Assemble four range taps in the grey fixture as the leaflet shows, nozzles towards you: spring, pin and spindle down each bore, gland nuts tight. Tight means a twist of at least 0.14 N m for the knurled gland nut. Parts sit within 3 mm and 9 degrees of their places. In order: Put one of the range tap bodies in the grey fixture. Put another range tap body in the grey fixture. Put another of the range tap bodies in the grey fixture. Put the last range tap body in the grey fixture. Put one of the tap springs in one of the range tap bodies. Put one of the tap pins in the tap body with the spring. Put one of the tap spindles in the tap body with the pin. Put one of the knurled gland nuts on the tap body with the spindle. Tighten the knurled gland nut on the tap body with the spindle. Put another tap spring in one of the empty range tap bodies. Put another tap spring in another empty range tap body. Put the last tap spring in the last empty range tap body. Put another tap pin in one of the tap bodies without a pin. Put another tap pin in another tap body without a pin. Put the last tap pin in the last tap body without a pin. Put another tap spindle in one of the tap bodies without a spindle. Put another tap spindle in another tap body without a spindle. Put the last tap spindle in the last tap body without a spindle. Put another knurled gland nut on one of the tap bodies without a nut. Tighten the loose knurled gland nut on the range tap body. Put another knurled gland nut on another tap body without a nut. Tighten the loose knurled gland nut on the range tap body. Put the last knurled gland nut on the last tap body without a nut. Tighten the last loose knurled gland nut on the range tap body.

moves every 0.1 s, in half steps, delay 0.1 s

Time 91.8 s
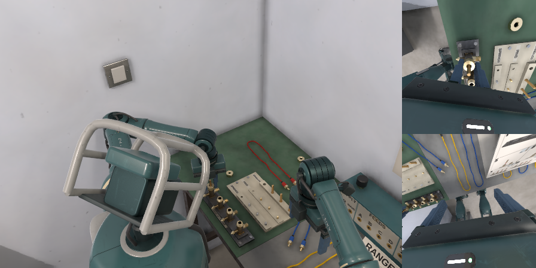C540 R552711397500600501540501408110e562680327 L489759485501600501600499506025e416696500

L503502501503614501500
L501502502502614499500
L501502502502614499500
L500502500503612501500
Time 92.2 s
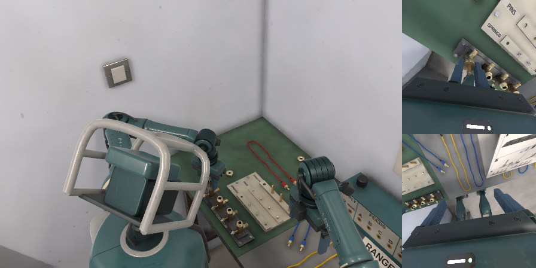C540 R552711397500600501540501408110e562680327 L490759485502600501572500431025e416696500

L500500500503614501500
L500500500501606502500
L501500502501568502500
hold
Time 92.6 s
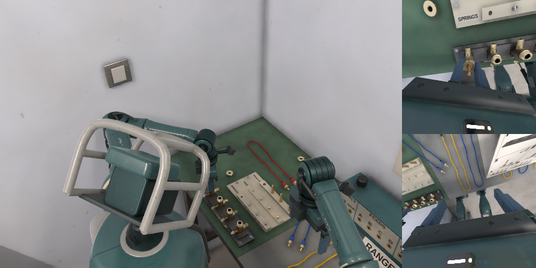C540 R552711397500600501540501408110e562680327 L490759485502600501504501400025e416696500

L500500500502504499500
hold
hold
L501500502500500500500
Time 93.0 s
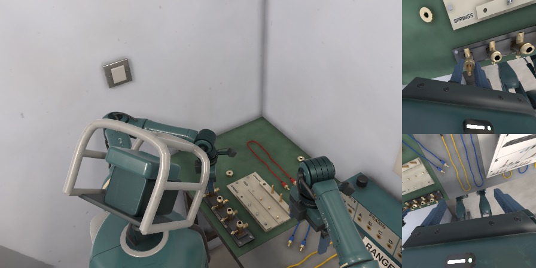C540 R552711397500600501540501408110e562680327 L490759485502600501499501400025e416696500

L501500502500492500514
L501500502500454500508
L500500500500414500500
L499502498499392498500
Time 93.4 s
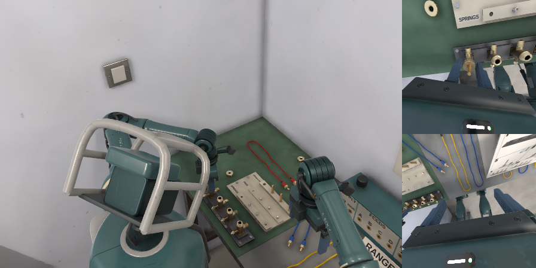C540 R552711397500600501540501408110e562680327 L490759485502600501521501402033e416696500

L499500498499388498500
L498500501499388498500
L500500500499386498500
L500500500499386498500
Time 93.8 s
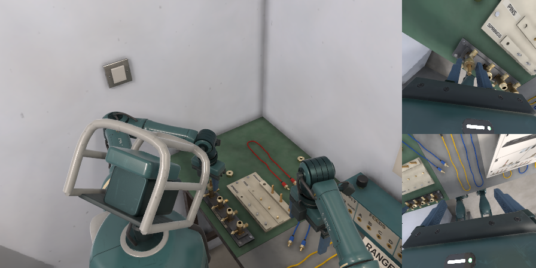C540 R552711397500600501540501408110e562680327 L489759485502600502585500448033e416696500

L500500500497388499500
L501500502497386499500
L501500502499386498500
L502500499499386498500
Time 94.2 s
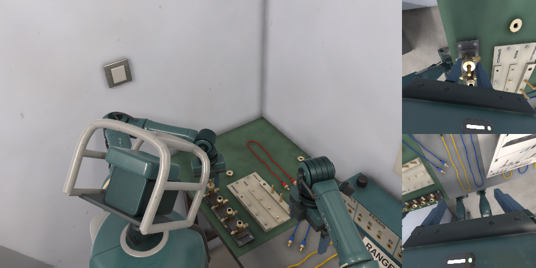C540 R552711397500600501540501408110e562680327 L490759485501600502596499527033e416696500

L499500498499388498500
L499500498497388499500
L500500500497386499500
L500500500500386500500
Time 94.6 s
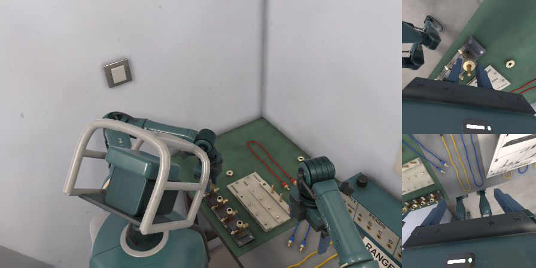C540 R552711397500600501540501408110e562680327 L490759485500600501546499589033e416696500

L500500500500388500500
L500500500499388498500
L500500500499386498500
L500500500499386498500
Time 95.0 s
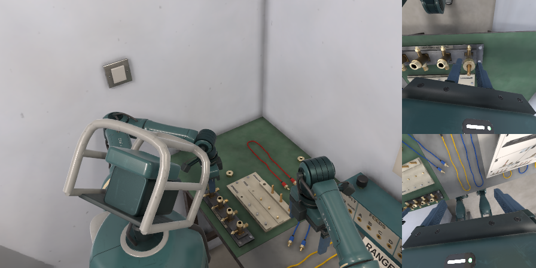C540 R552711397500600501540501408110e562680327 L490759485500600500467500594033e416696500

L500500500499386498500
L500500500499386498500
L500500500497388499500
L500500500497388499500
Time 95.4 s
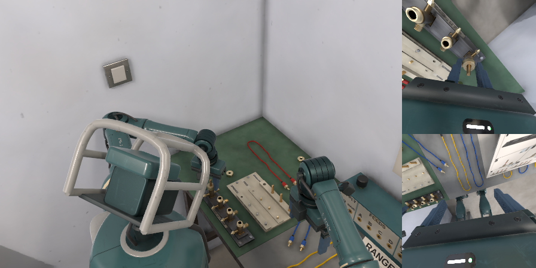C540 R552711397500600501540501408110e562680327 L490759485501600500408501540033e416696500

L500500500497388499500
L500500500500386500500
L500500500500386500500
L500500500499386498500
